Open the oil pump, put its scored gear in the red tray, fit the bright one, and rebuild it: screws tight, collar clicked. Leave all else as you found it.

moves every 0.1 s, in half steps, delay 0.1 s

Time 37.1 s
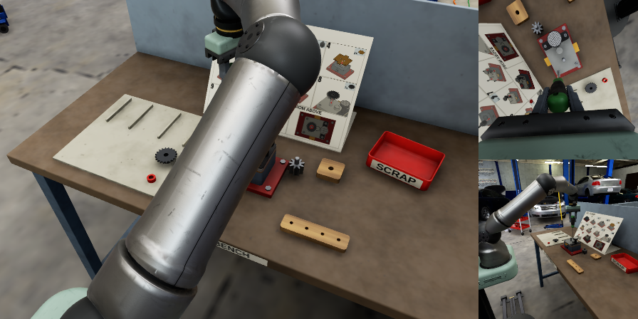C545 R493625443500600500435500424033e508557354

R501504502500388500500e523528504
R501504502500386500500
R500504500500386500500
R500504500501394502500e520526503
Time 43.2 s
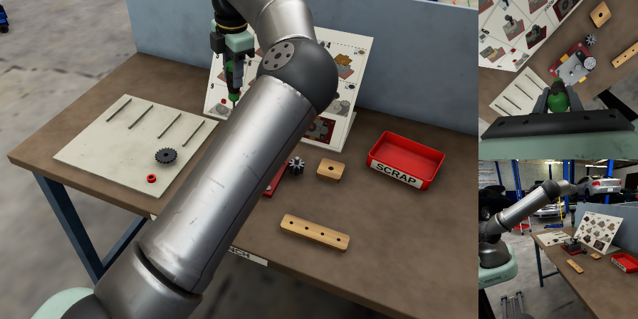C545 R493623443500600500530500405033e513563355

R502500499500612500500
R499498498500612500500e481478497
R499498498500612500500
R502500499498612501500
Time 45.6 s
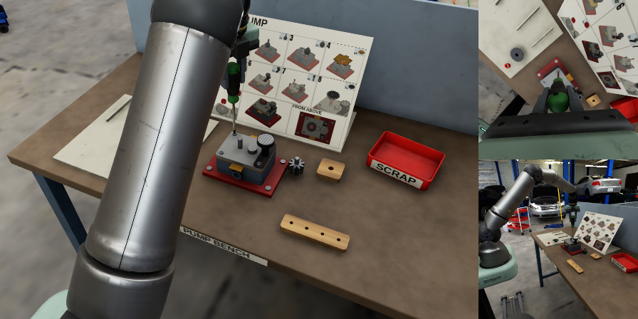C545 R493625443500600501585500553033e486544355

R500504500500500500500
R500504500500492500500
R500504500500452500500e517508500
R500504500500410500500
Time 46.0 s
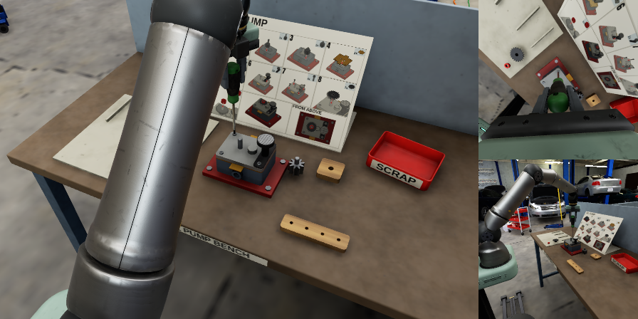C545 R492625443500600500584500555033e486544356

R500504500500390500500
R499504498500386500500e531510496
R499504498500386500500
R502504499501386502500
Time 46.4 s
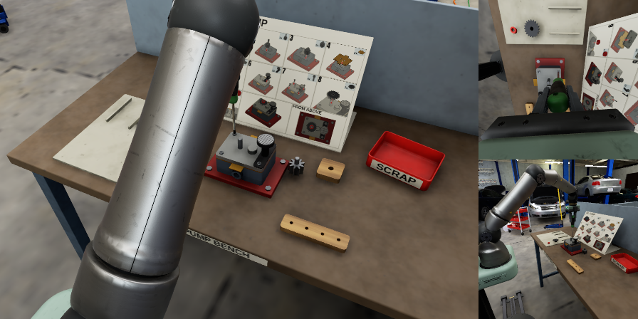C545 R492625443501600500524500597033e491546355

R502504499500384500500
R502504499500384500500e534518499
R502504499500386500500
R502504499500386500500
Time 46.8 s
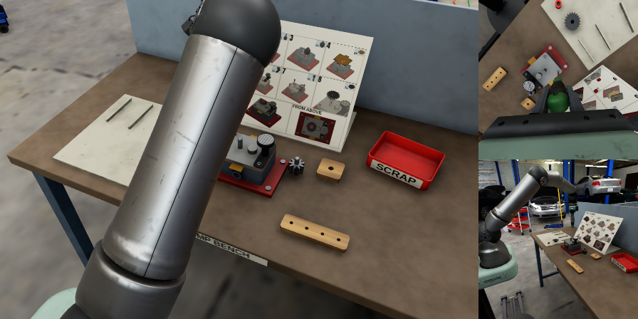C545 R492625443500600500442500582033e497549354

R502504499500386500500e530522501
R503504501500386500500
R503504501500384500500
R500504500500384500500e529524502
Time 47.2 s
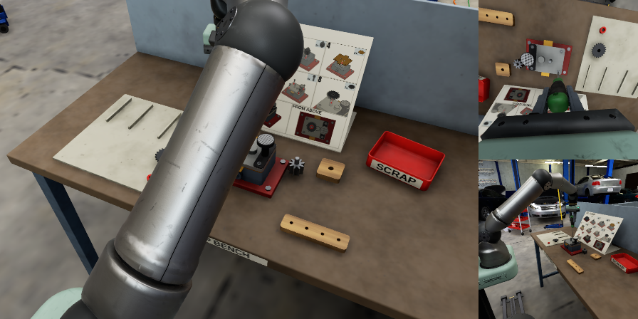C545 R493625443500600500401500510033e503553354

R501504502500386500500
R503504501500386500500
R503504501500386500500e527528502
R503504501500386500500
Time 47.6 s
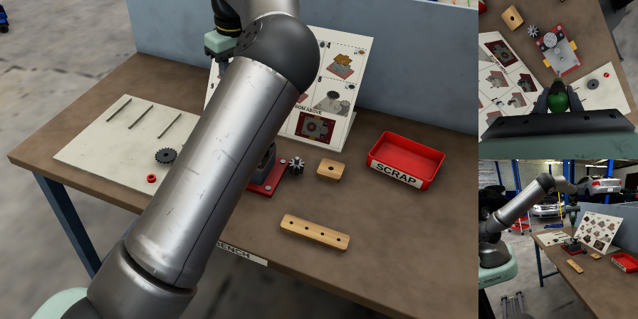C545 R493625443500600500427500431033e508557354

R503504501500384500500
R500504500500386500500e523528504
R501504502500386500500
R501502502501394502500
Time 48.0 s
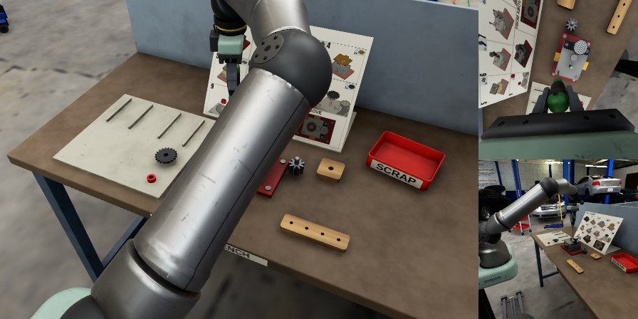C545 R493625443501600500504500400033e513563355

R500496500500432500500
R500488500500482500500
R502488499500542500500e495492498
R502494499500590500500e490484495
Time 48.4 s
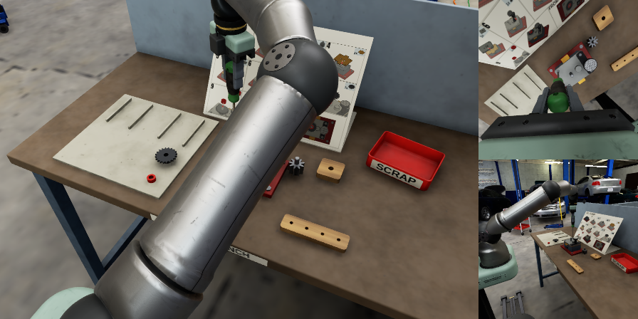C545 R493624443500600500551500414033e514565355

R500500500500608500500
R499498498500612500500
R499498498500612500500e483478496
R500500500500612500500
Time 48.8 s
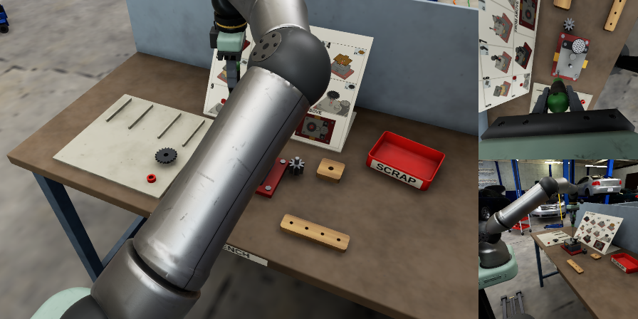C545 R493623443500600500478500403033e511560354

R500500500500612500500
R499498498500612500500e480478497
R499500498500612500500
R500502500500612500500
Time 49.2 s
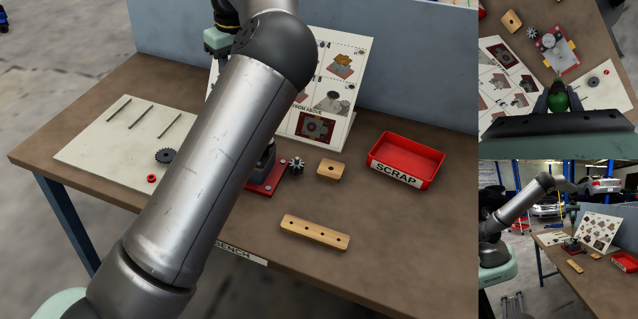C545 R493623443500600500407500463033e505554354

R498498501500612500500e476482499
R500498500500612500500
R500500500500612500500
R498498501500612500500e476482499
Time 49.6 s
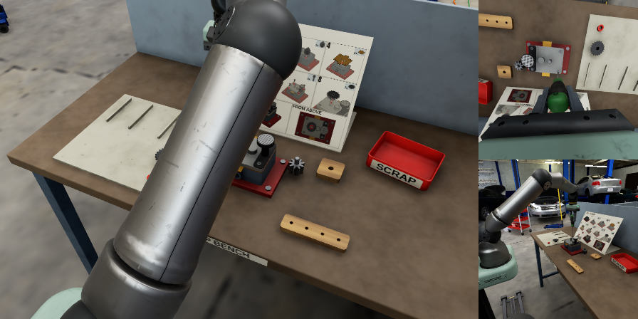C545 R493623443500600500407500536033e501551354

R498500501500612500500
R500500500500612500500
R498500501500612500500e475488501
R500500500500612500500
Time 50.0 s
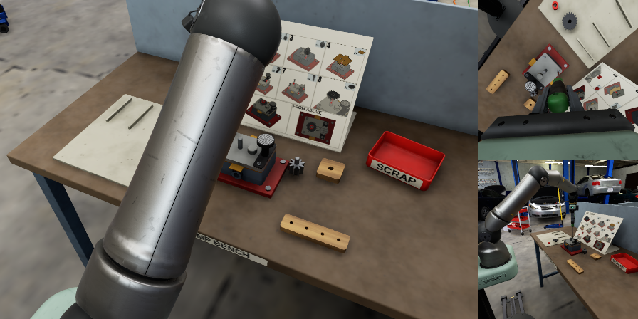C545 R492623443500600500466500594033e495548354

R501500502500612500500
R500498500500612500500e475490503
R501498502502612499500
R501502502500604500500
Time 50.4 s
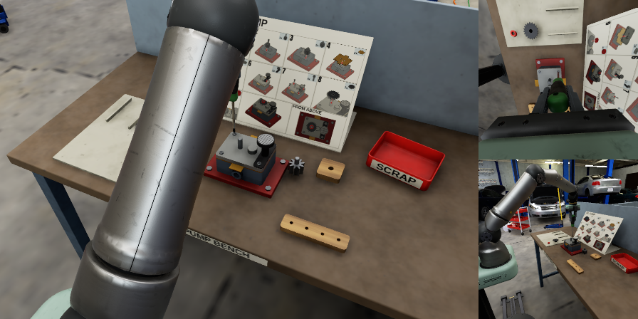C545 R492623443500600500549500587033e489545355

R498508501500564500500
R500512500500522500500
R501508497500504500500
R500504500
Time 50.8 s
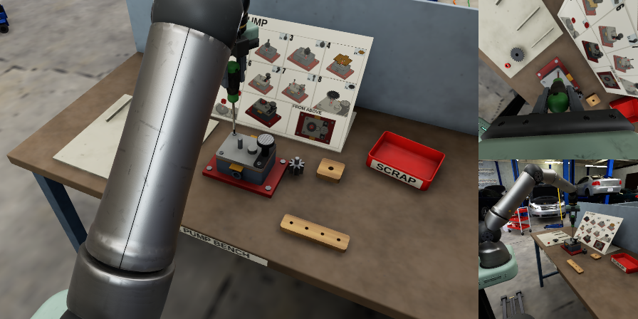C545 R492625443500600500585500553033e486544356

hold
hold
R500504500500452500500e518506497
R500504500500404500500
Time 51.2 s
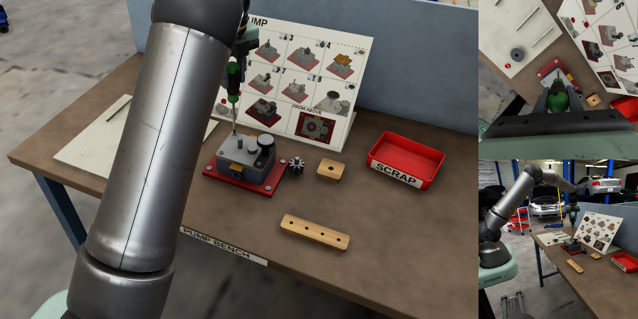C545 R492625443500600500583500556033e486544356

R502504499500388500500
R499504498500386500500
R499504498500384500500e533514496
R502504499500384500500
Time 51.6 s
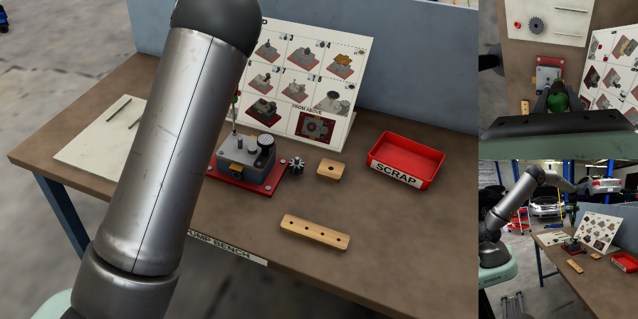C545 R492625443501600500514500599033e491546355

R502504499499386503500
R502504499500386500500
R502504499500386500500e533518498
R502504499500386500500
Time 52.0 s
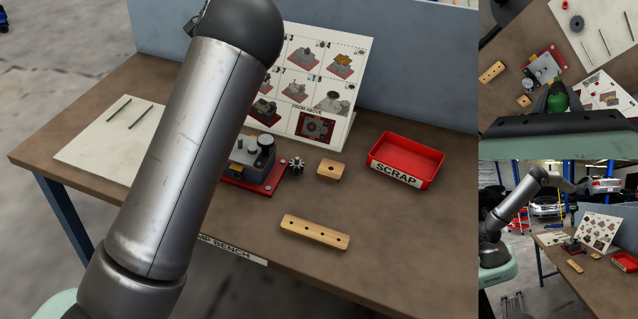C545 R492625443500600500434500575033e497549354

R502504499500386500500
R502504499500384500500e530522501
R503504501500384500500
R503504501498386501500
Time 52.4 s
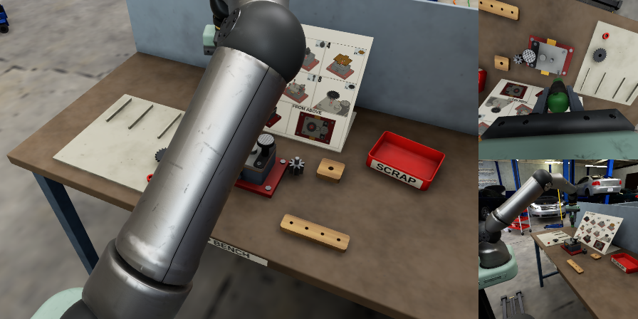C545 R493624443500600500400500499033e503553354

R503504501500386500500e527526502
R503504501500386500500
R503504501501386502500
R501504502500386500500e527528502
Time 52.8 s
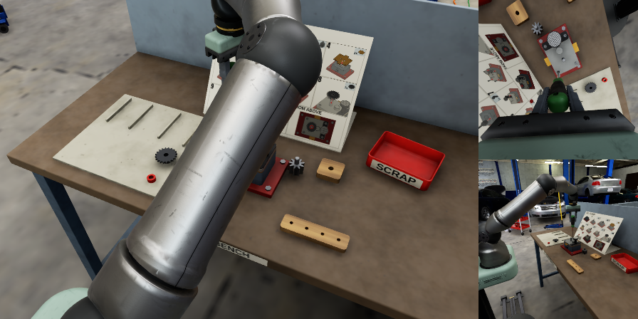C545 R493624443500600500435500424033e508558354

R500504500500384500500
R503504501500384500500
R503504501501386502500e520528503
R501502502500394500500
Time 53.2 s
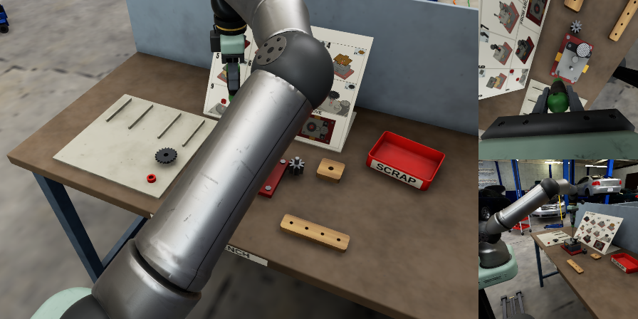C545 R493624443500600500515500401033e513563355

R500496500500432500500
R500488500500482500500
R502486499500544500500e497492497
R500494500500590500500
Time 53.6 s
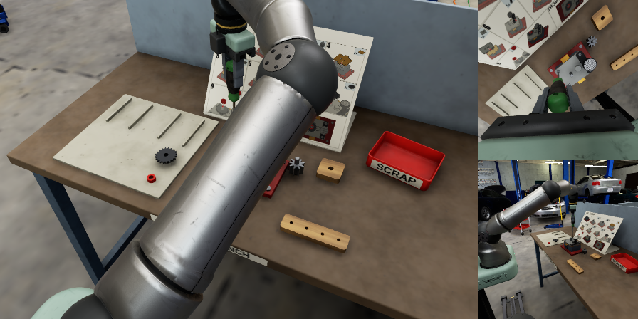C545 R493623443500600500547500411033e514565355

R500500500500608500500
R499500498500610500500
R499500498500612500500e485480495
R501500497500612500500
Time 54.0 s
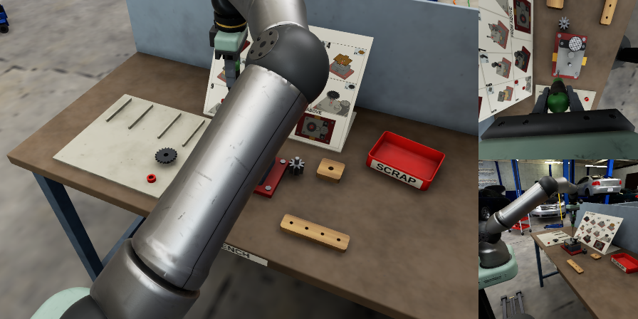C545 R493623443500600500468500405033e511560355

R500500500500612500500
R497498499500612500500e478478498
R500498500500612500500
R502500499500612500500
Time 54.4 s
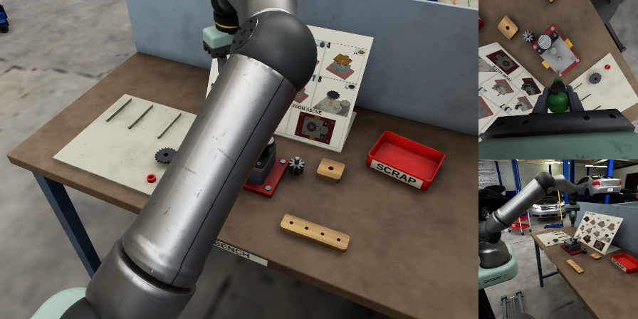C545 R493623443500600500407500462033e507556354

R498498501500612500500e478480498
R497500499500612500500
R500500500500612500500
R500498500500612500500e476484499
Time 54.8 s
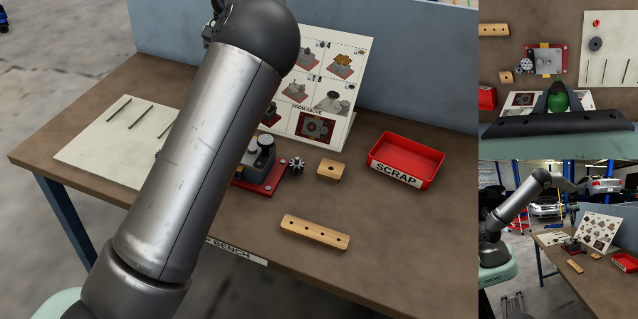C545 R493623443500600500411500546033e501551354

R498498501500612500500
R500500500500612500500
R498500501500612500500e475488501
R499500503500612500500
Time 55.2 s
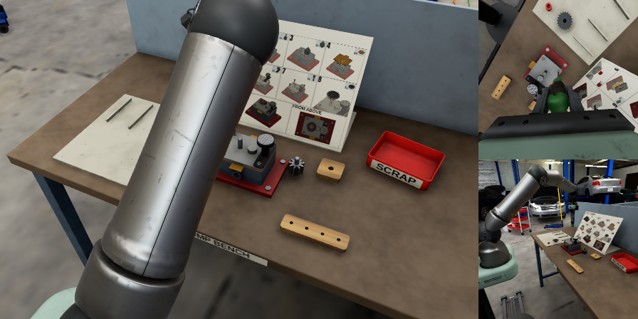C545 R492623443500600500476500597033e495548354

R501500502500612500500
R500500500500612500500
R500500500500612500500e479492502
R501500502500604500500
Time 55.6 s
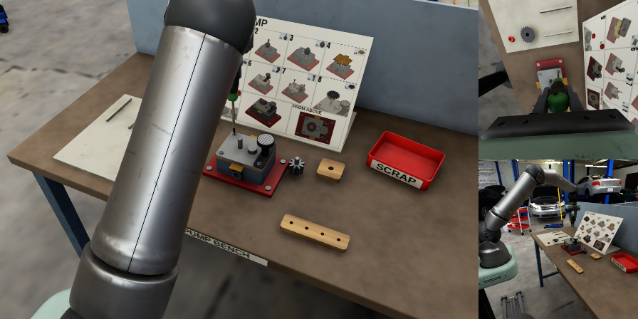C545 R492623443500600500566500575033e488545355

R501506502500566500500
R500512500
hold
R500506500500500500500
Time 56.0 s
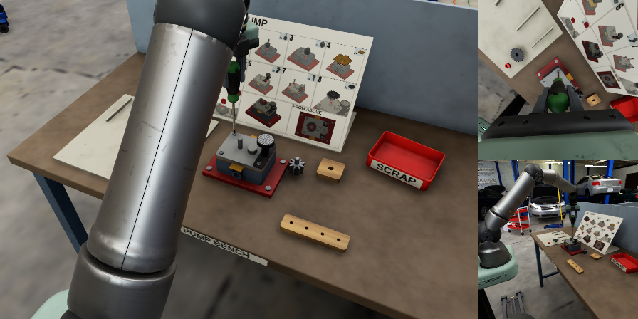C545 R492624443500600500585500553033e486545355

R500504500
hold
R500504500500492500500
R500504500500452500500
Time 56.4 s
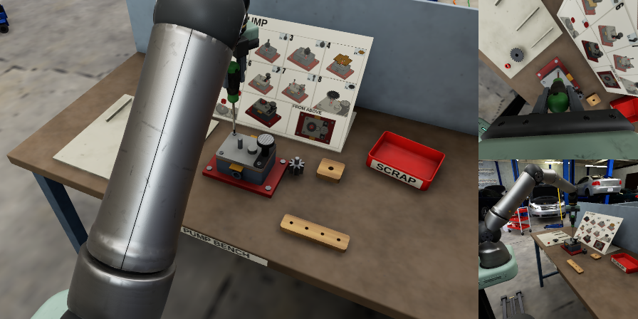C545 R492624443500600500585500553033e486545356

R500504500500408500500
R502504499500390500500e533510496
R501504497500386500500
R502504499500386500500
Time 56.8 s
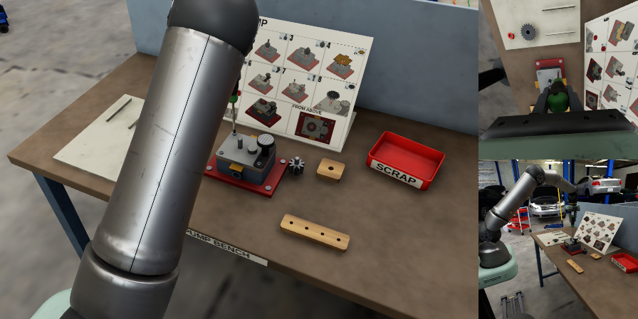C545 R492624443500600500534500594033e490546355

R502504499500386500500
R502504499500386500500e533518498
R502504499500386500500
R502504499500386500500
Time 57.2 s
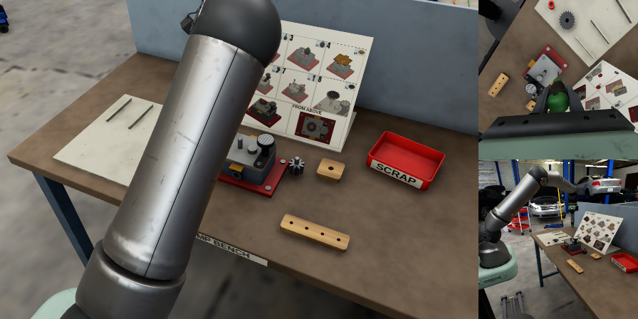C545 R492624443500600500442500582033e498549354

R502504499500386500500
R502504499500384500500e532522500
R503504501500386500500
R503504501500386500500
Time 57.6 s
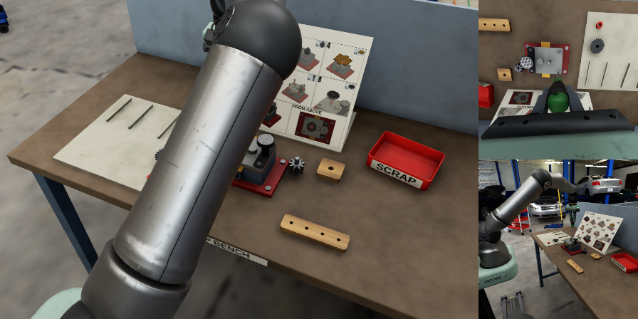C545 R492624443500600500402500520033e502552354

R503504501500386500500e529524502
R503504501500386500500
R503504501500386500500
R501504502500386500500e527528502
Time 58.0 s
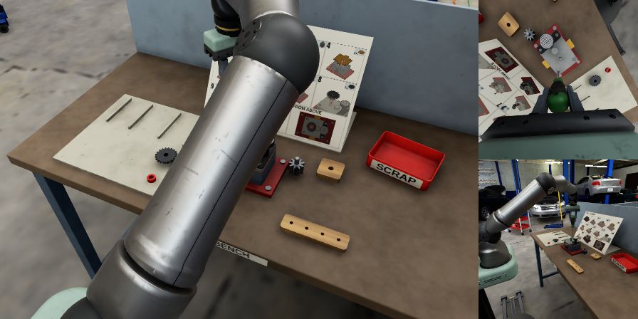C545 R493624443500600500420500440033e507557354

R501504502500384500500
R503504501501386502500
R502504499501386502500e522528502
R501504502500386500500
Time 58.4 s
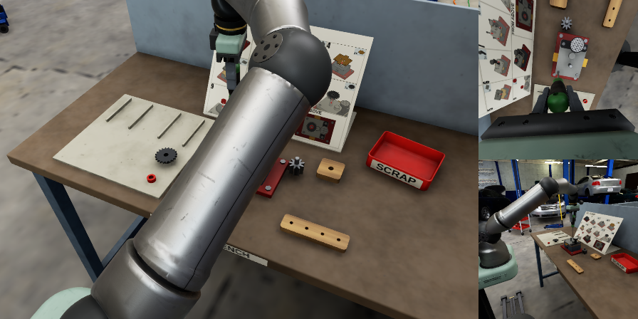C545 R493624443500600500494500400033e512561355

R501502502500394500500
R500496500500432500500
R500488500500482500500e504504500
R500486500500544500500e497494499
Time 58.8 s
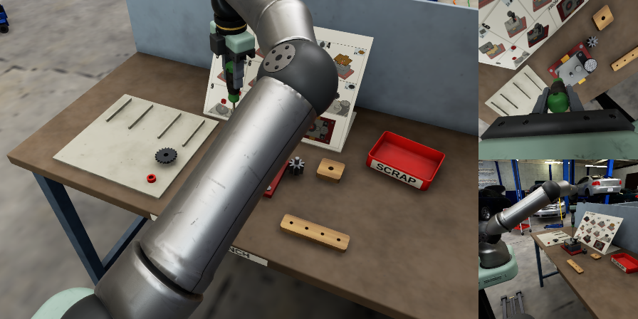C545 R493624443500600500552500415033e514566355

R502494499500590500500
R502500499500608500500
R499500498500612500500
R499500498500612500500e483478496
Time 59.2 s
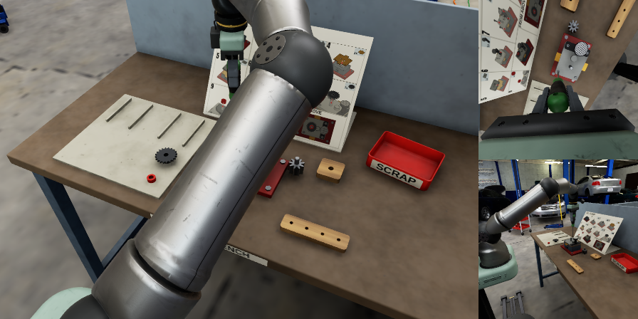C545 R493623443500600500488500401033e512562355

R499498498500612500500
R500500500500612500500
R498498501500606500500e481480497
R500498500500580500500
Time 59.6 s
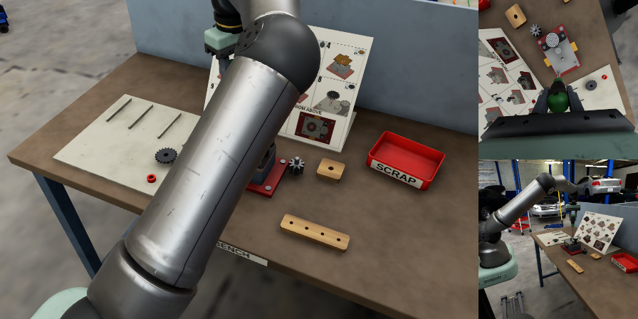C545 R493623443500600500418500443033e508557354

R502500499500552500500
R500500500500540500500
R500500500500538500500
R500500500500536500500
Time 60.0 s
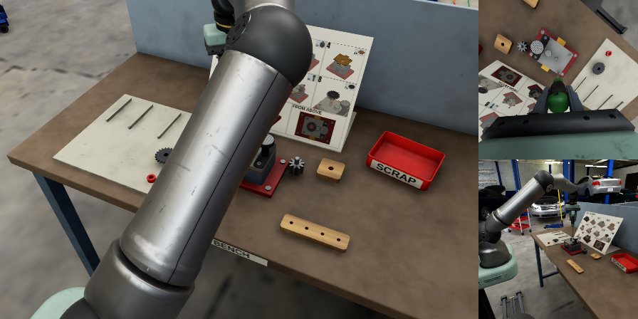C545 R493623443500600500402500482033e505554354

R499500498500542500500
R499500498500568500500e488492498
R498498501500596500500
R498500501500610500500
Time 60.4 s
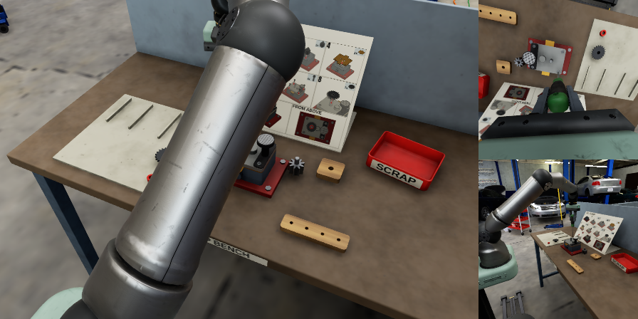C545 R493623443500600500403500526033e503552354

R498498501500612500500e477482501
R500500500500612500500
R501500502500612500500
R498500501500612500500e475488501
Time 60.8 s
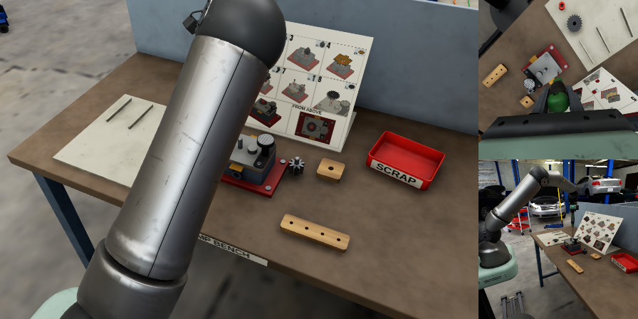C545 R493623443500600500456500590033e497549354

R498498501502612499500
R501500502500612500500
R500500500500612500500e475490503
R501500502500612500500
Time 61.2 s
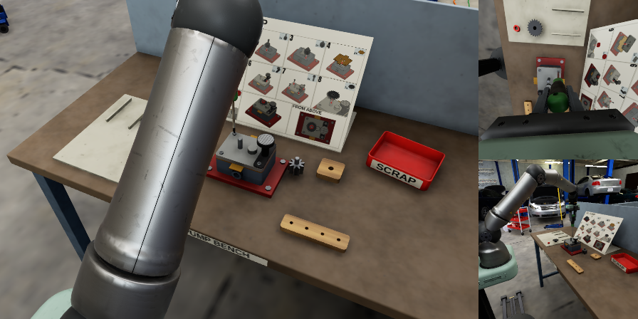C545 R492623443500600500539500592033e491546355

R500500500500604500500
R500506500500564500500
R502512499499522498500
R502510499
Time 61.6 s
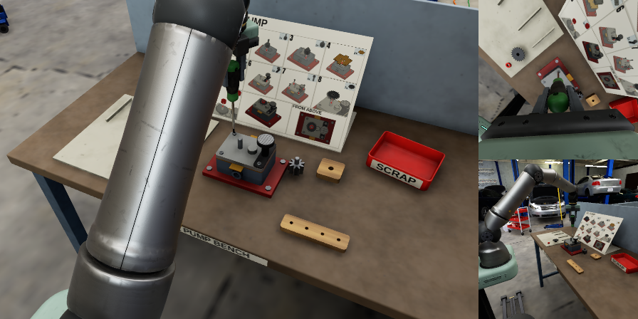C545 R493624443500600500585500553033e486544355

R500506500500500500500
R500504500
hold
R500504500500490500500
R500504500500450500500e519506499
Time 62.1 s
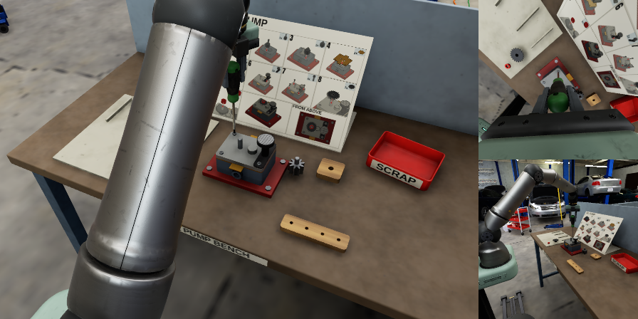C545 R492624443500600500585500553033e486544355

R500504500500410500500
R502504499500390500500
R499504498500386500500
R502504499500386500500e533516498
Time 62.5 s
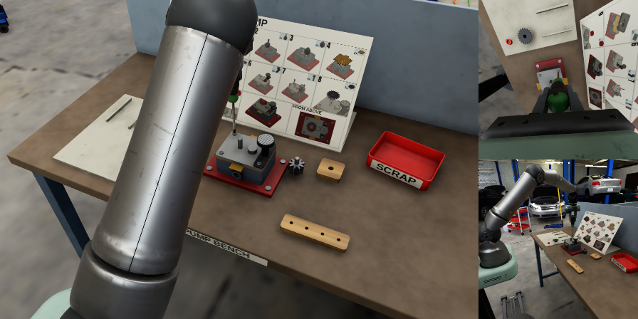C545 R492624443500600500544500590033e490546355

R502504499500386500500
R502504499500386500500
R502504499500384500500
R502504499500384500500e534520499
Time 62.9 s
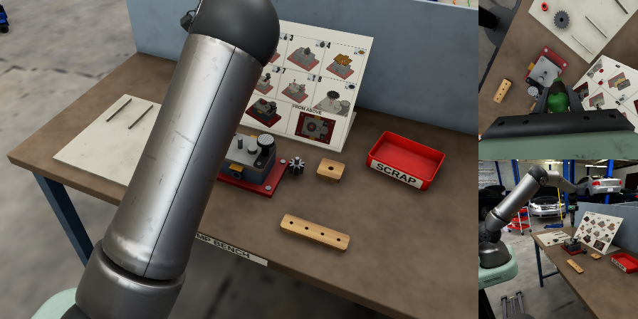C545 R492624443500600500452500587033e497549354

R502504499500386500500
R502504499500386500500
R503504501500386500500
R503504501500386500500e531526503
